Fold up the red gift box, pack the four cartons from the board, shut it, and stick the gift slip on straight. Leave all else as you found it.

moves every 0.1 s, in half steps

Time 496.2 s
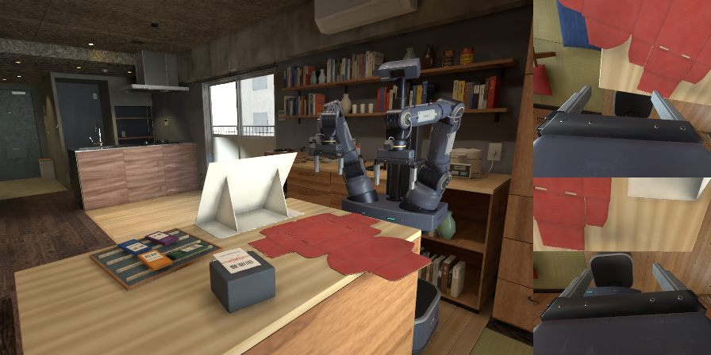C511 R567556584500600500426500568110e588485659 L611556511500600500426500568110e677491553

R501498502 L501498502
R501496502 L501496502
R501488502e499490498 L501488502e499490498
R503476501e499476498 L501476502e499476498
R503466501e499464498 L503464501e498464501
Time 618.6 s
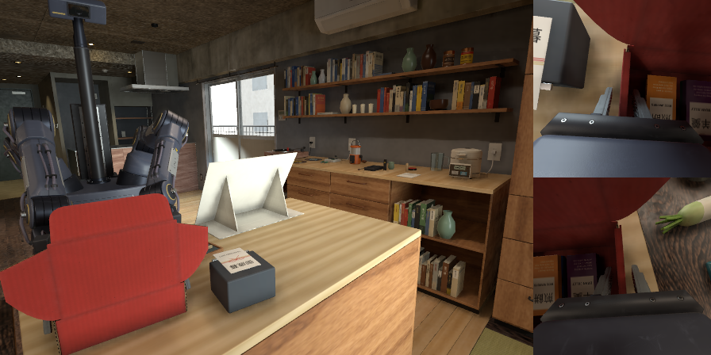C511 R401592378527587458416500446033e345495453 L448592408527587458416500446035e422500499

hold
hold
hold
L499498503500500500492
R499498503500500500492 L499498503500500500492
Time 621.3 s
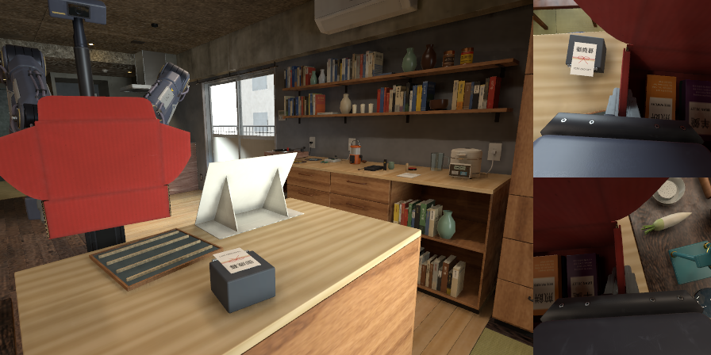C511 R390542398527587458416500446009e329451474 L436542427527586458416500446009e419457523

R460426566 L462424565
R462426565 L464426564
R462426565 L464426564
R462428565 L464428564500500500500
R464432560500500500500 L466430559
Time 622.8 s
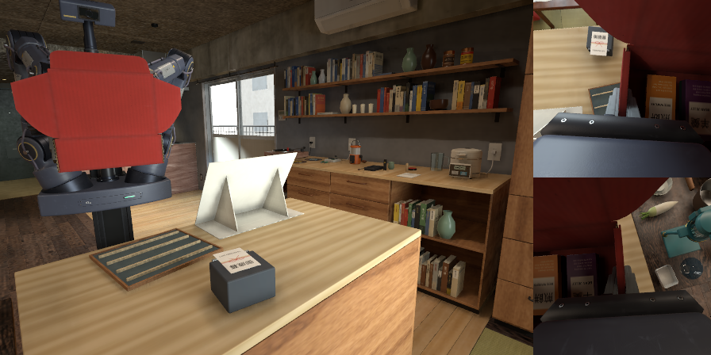C511 R378517427526587457414500449009e313434507 L426517455525587457414500449009e418441558

B471552481
B470553481
B472550482
B477541485
B482532488
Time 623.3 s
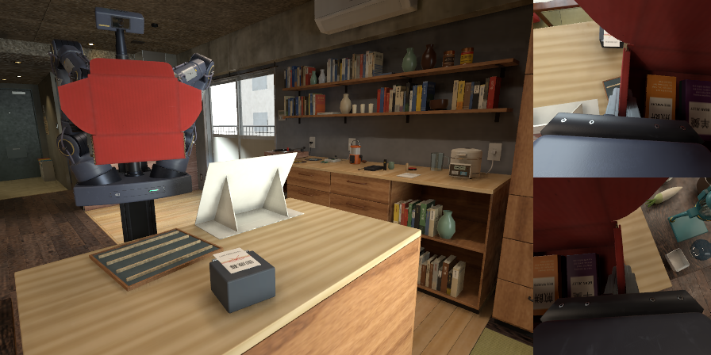C511 R386516454522587455411500455009e325434533 L436517478522586455411499455009e433441577

B488521492
B495510496
B497506498
B495510496
B490519493
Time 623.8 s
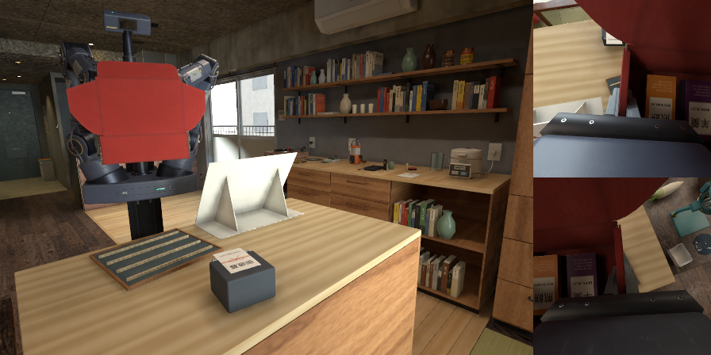C511 R387517458522587455410500457009e329434540 L437517481521587455410500457009e438441582

B486527489
B483534487
B480540485
B477546482
B475552479
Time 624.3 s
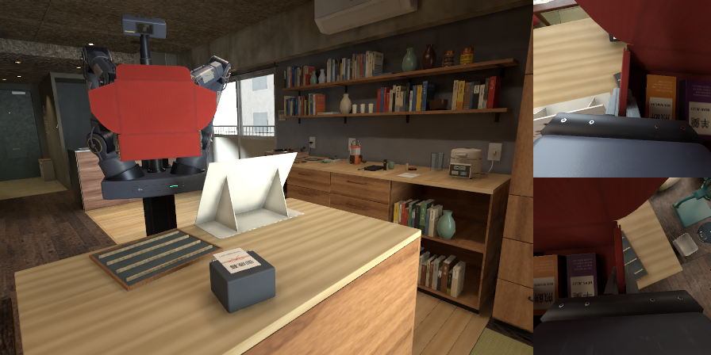C511 R394517474519587454408500462009e339434559 L445517495519587454408500462009e450441595

B473556478
B470560477
B470561477
B469564475
B469564475
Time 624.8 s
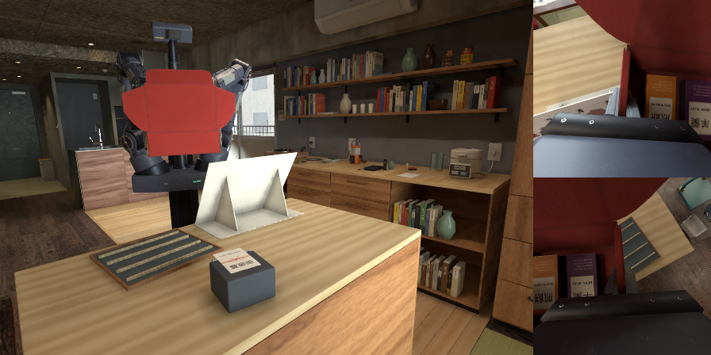C511 R406517498515587453405500470009e359434587 L458517515515587452405500470009e472441614

B469563476
B469563476
B470562476
B472556478
B474553479
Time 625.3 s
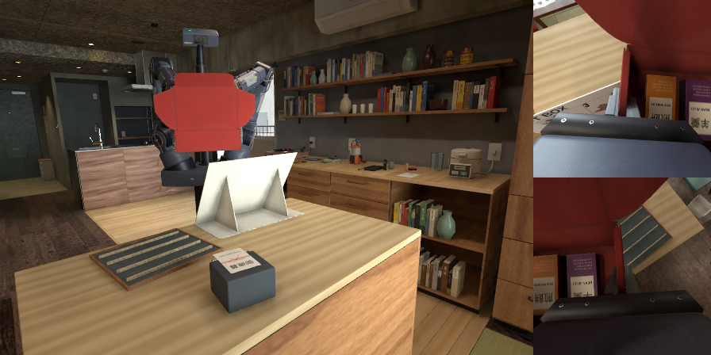C511 R420517522511587451402500478009e381434615 L474517534510587451402500478009e496441631

B476548481
L499496503499500498500 B479542484
B482536486
B486529489
B489521492
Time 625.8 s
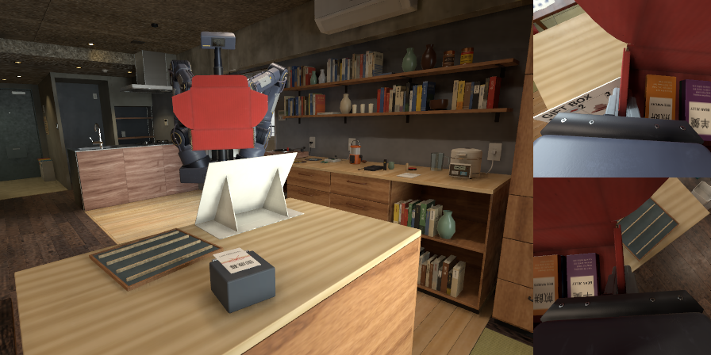C511 R430517536508587451401500484009e397434631 L485517545508586450401500484009e513441641

B493513495
R494498502 B497506497
L496498502 B497506498
B494512495
B489522491
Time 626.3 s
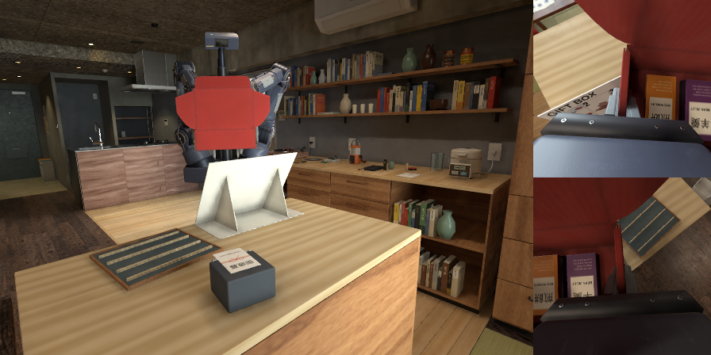C511 R432517539508587451401500485009e401434636 L487517547507587451401500485009e518441643

B484531488
B479540485
B476547482
B473553479
B472556478
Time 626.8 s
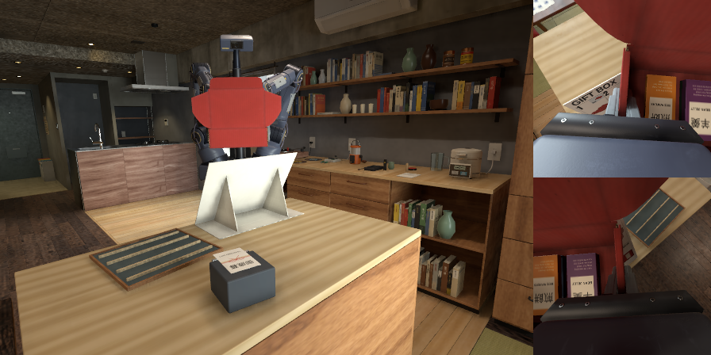C511 R445517555504587450400500492009e419434653 L500517560504587450400500492009e535441653

B470560477
B470560477
B470560476
B471558477
B473553479
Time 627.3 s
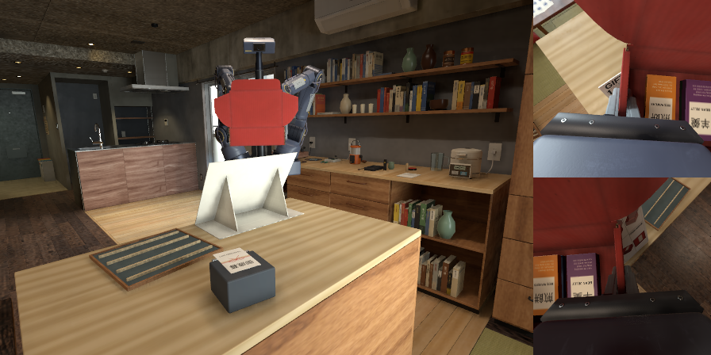C511 R462517573500587450400500500009e446434674 L517517573500587450400500500009e562441664

B476547482
B479541484
B483533487
B487524491
B492515494
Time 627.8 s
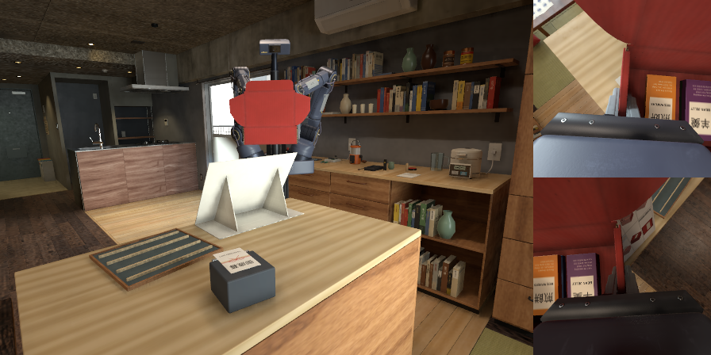C511 R477517587497587450400500506009e464434687 L532517583497587450400500506009e579441671

B497507497
B501508498
B502516495
R505498502501500502500 B503527491
B504538488
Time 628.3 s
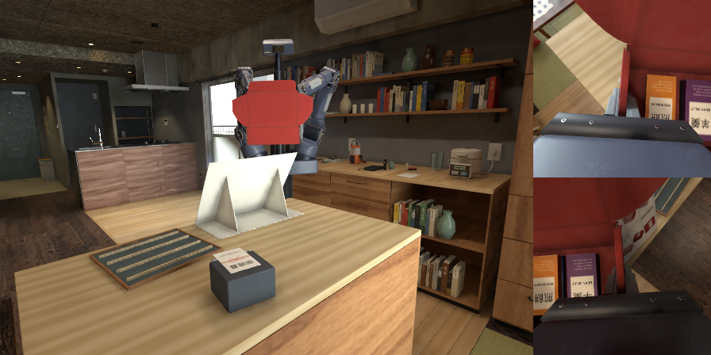C511 R481517587496587450400500508009e471434687 L536517582497587450400500508009e586441669

B506547485
B507554483
B507561480
B507563480
R500496504 B508566479
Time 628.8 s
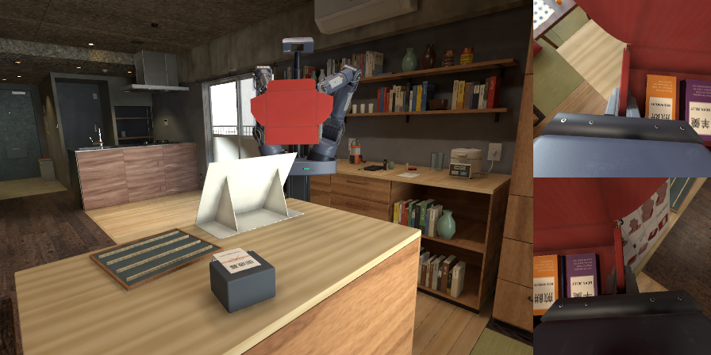C511 R502517583493587451401500514009e498434684 L556517575493587450401500514009e612441659

B508568478
B508566478
B508564479
B507557482
B506551484
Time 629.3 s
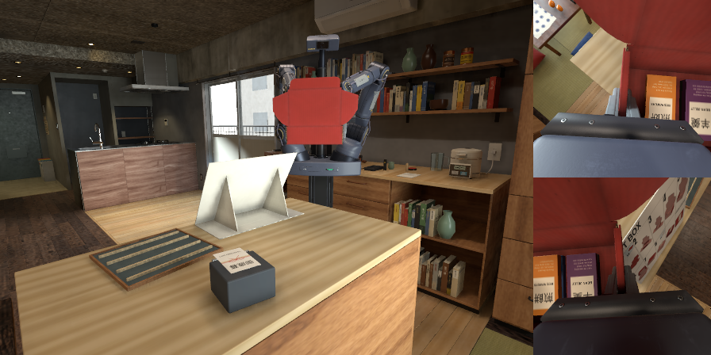C511 R523517578489587451402500521009e529434678 L577517566489587451402500521009e640441644

B505544486
B503535489
B502524492
B502514495
B502506498
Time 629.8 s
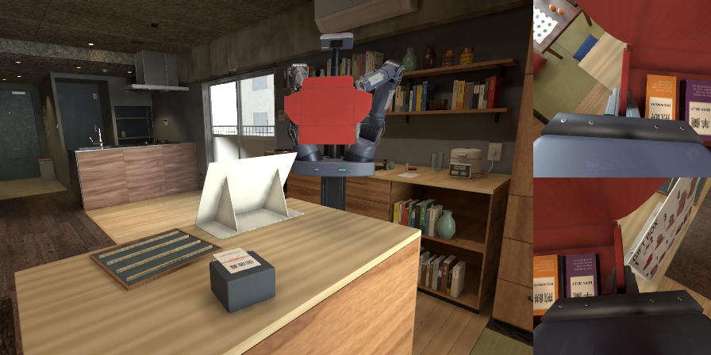C511 R536517575487587452403500525009e543434675 L589517560487587452403500525009e653441636

B505508497
B511515494
B519524490
B525533487
B530540484
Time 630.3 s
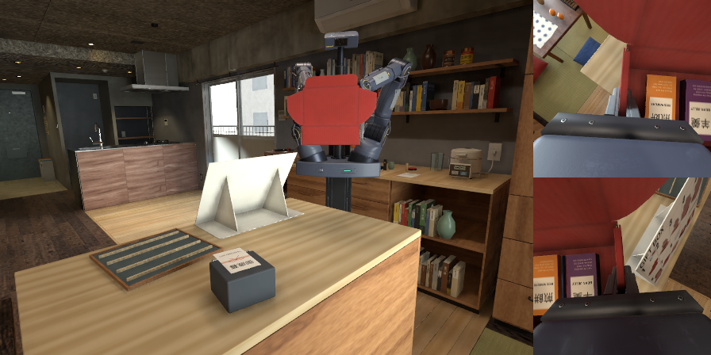C511 R539517567486587452404500528009e551434666 L592517551486587452404500528009e659441625

B534544481
B538549478
B539551478
B542555477
B542554478
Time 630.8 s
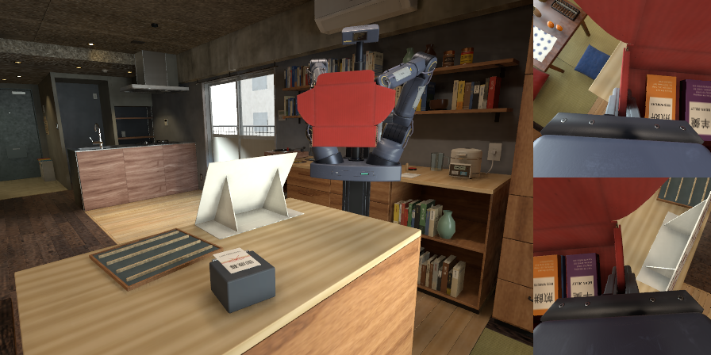C511 R548517548483587453406500535009e567434644 L599517528483587453406500535009e672441594

B541553478
B537548480
B534544481
B530539484
B524531487
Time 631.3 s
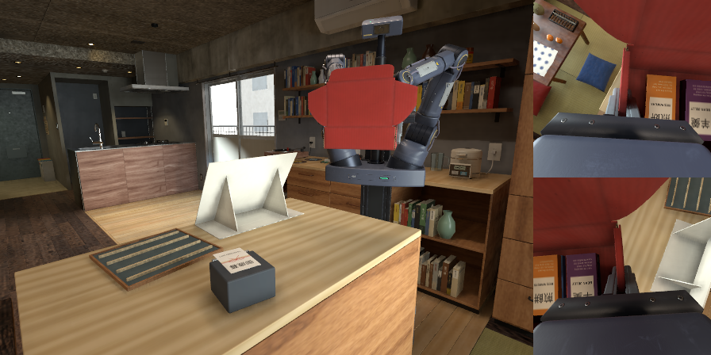C511 R556517523479587455409500542009e582434621 L606517500479587455409500542009e683441563

B517523490
B511515493
hold
hold
hold
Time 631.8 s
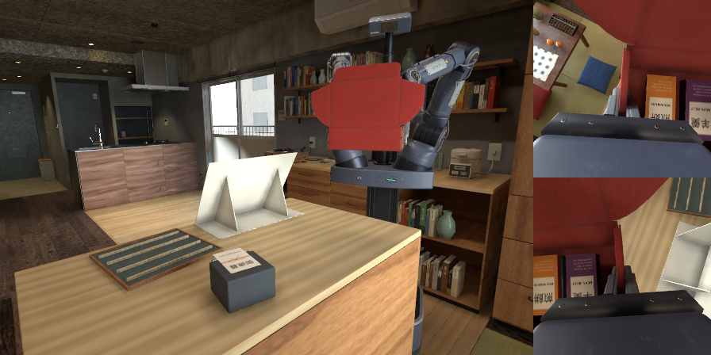C511 R558517518478587455410500544009e585434615 L607517493478587455410500544009e686441555

hold
hold
hold
hold
hold
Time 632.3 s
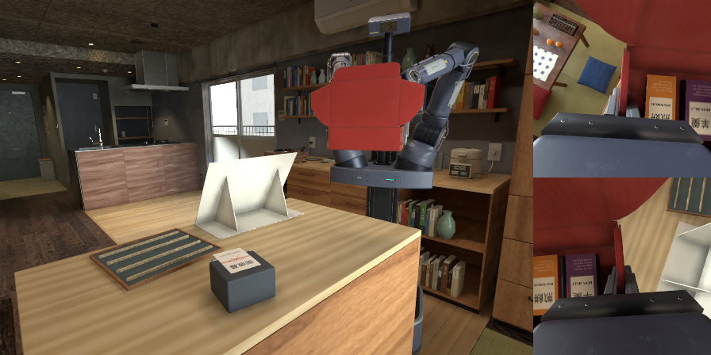C511 R558517518478587455410500544009e586434614 L607517493478587455410500544009e685441555

R497540503 L497540503
R493582503 L493580503
R493602503 L491600504
R494598507 L494596507
R497600508 L497600510
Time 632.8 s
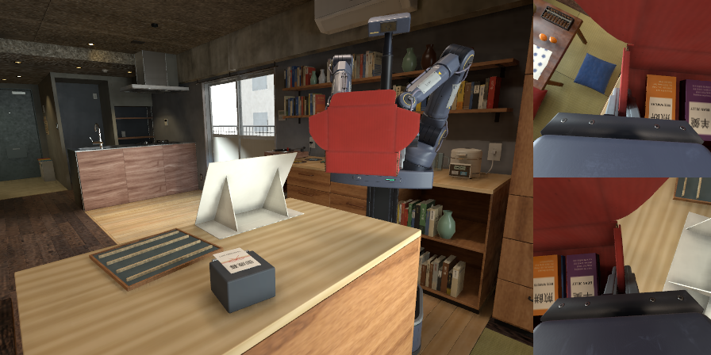C511 R556536518478587455410500544009e586438605 L606536493478587455410500544009e678444550

R499596507 L497596508
R499600507 L497598508
R499600507 L496598506e439536473
R498598505 L496596506
R498598505 L498596505
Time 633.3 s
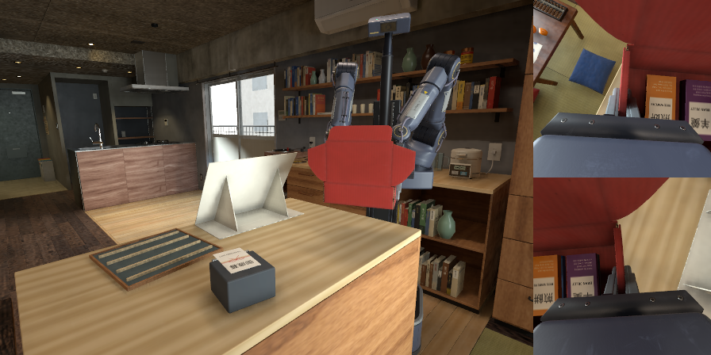C511 R555566519478587455410500544009e586449588 L605566494478587455410500544009e663452543

R500594504 L498596505
R502592504 L500594504
R501580502 L501580502
R501566502 L501564502
R501550502 L501548502
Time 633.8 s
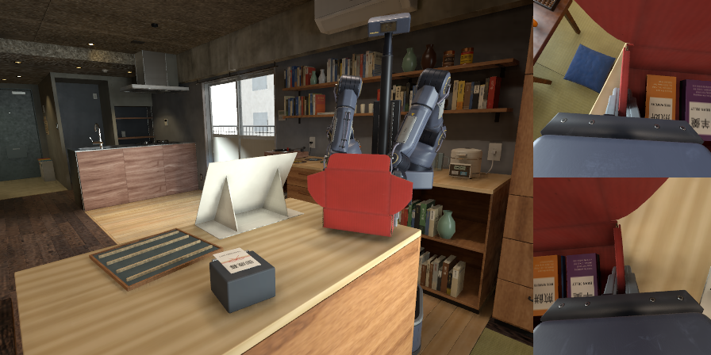C511 R555588519478587456410500544009e586464573 L604588495478587455410500544009e651466535

R501534502 L501532502
R502518504500502500500 L501516502
L501504502
hold
hold
R500498500500500500540 L501498502500500500540
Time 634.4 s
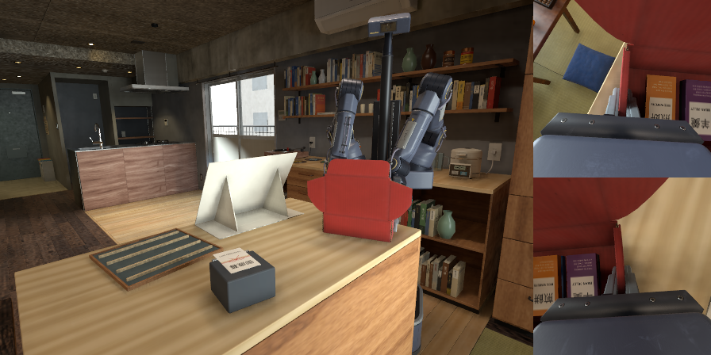C511 R555592519478587455410500544009e586468571 L604592495478586455410500545009e651471532

R500498500500500500540 L501498502500500500540
R501498502500500500540 L501498502500500500540
R501498502500500500540 L502498504500500500540
R501498502498500501540 L501498502500500500540
R501498502498500501532 L501498502500500500529
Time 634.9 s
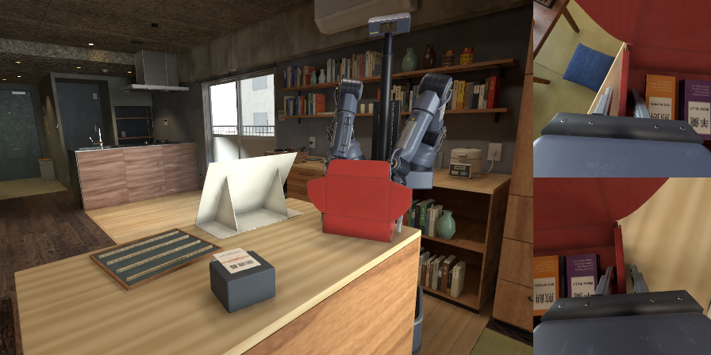C511 R555592519478587455410500544037e586468571 L604591495478587455410500544040e651471532

hold
hold
hold
hold
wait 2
R504472509 L504474509
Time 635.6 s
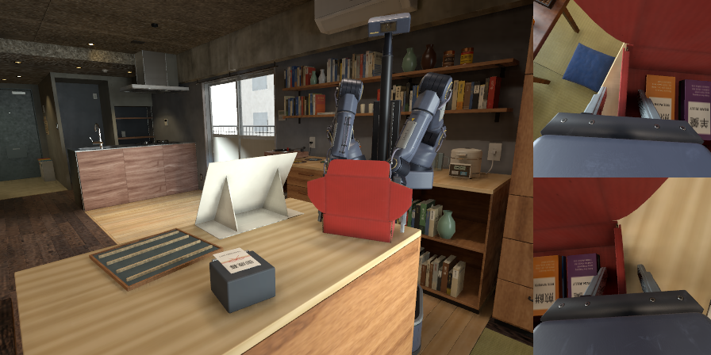C511 R555591519478587455410500544055e586468571 L604591495478587455410500544055e651470532

R511426521 L511426521
R513394532502494499500 L518396529500506500500
R507394534502484499500 L526398526502518499500
R501404528504476498500 L527408519503526497500
R495422524504470498500 L529428512503532497500
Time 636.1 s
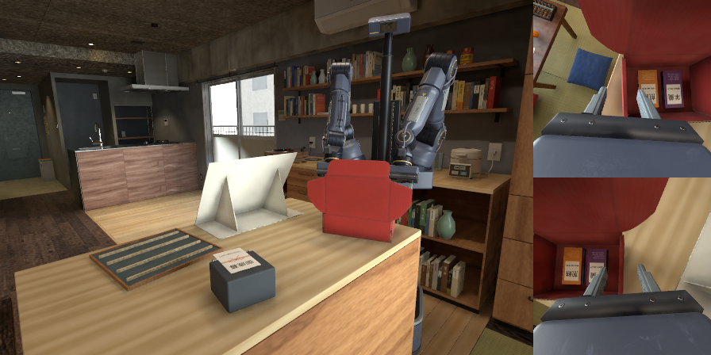C511 R557566526485587454405500532055e580449589 L610566501473587460418500557055e661451545

R489436520504464498500 L527446508504536498500
R488442518506462500500 L529454503504536498500
R484440513506460500500e412490581 L530450499505540496500
R481438508506458498500e423500570 L529446497505544496500
R478438500505454496500e433508559 L527442493505548496500
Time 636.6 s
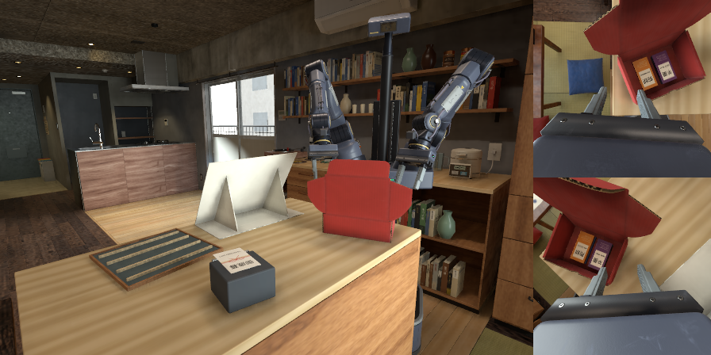C511 R553550530502590456400500496055e558444611 L618553500463590475443499582055e691450542

R470438484506446498500 L517440478505554496500
R459438467506438498500 L507434458505562496500
R451442453507436497500 L496434441507566497500
R448446448507436497500 L489436429507566497500
R451458449507436497500 L483446427507564495500
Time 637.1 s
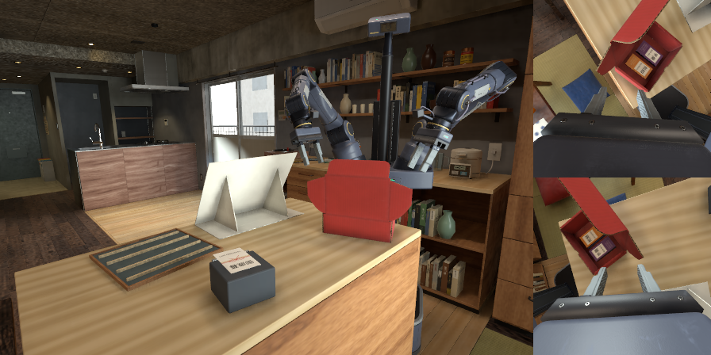C511 R542536520524592468415504448055e543454611 L618537488459591500490496599055e704464532

R457470453507438497500 L480456430507562495500
R467490462506446498500 L476480441505554496500
R477510470504454498500 L472508451503546497500
R481520475504458500500 L467524455502542495500
R487520479504466500500 L471526466502534495500
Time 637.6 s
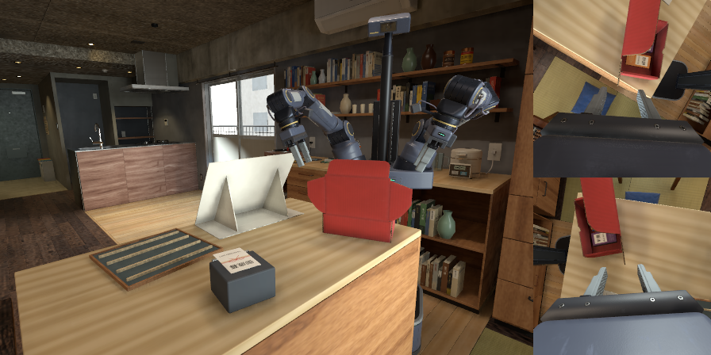C511 R533535509537592490452510413055e539474591 L611534471469592524540490591055e682482518

L485516484
R501502502500496500500 L497504499
hold
hold
L500500500500500500500
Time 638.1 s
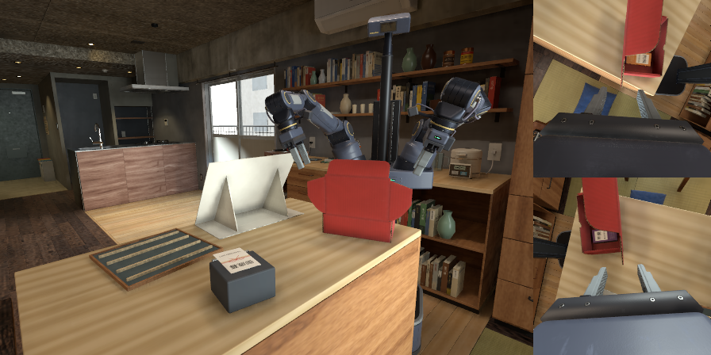C511 R532536509538592492456510411055e540479586 L610535470470592525544490589055e675486517

hold
R504498500
hold
R503500501
hold
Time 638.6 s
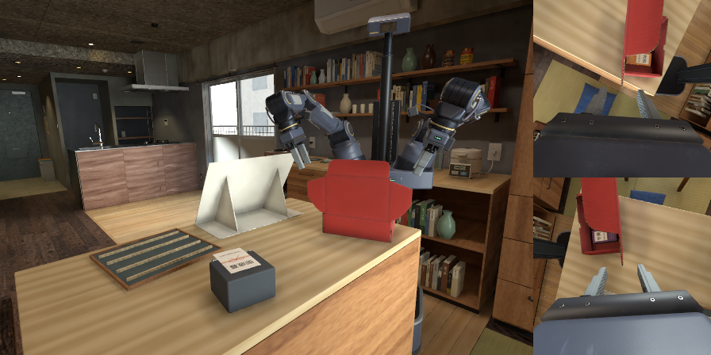C511 R533536508538592492456510411055e540479586 L610536470470592525544490589055e675486517

hold
R516534502 L489536515
R532570498 L478570526
R533580497 L476580527
R526562496 L482562520e504530490
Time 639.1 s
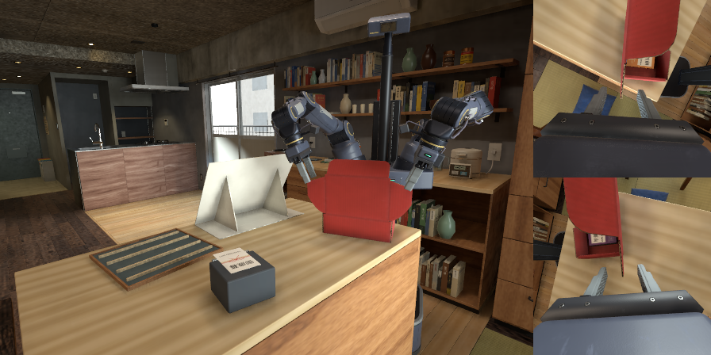C511 R538549507538592492456510411055e539480586 L605549474471592526544489589055e677489516

R515532500 L490534513
hold
hold
R501498502
R501500502500500500460 L501498502498500501460
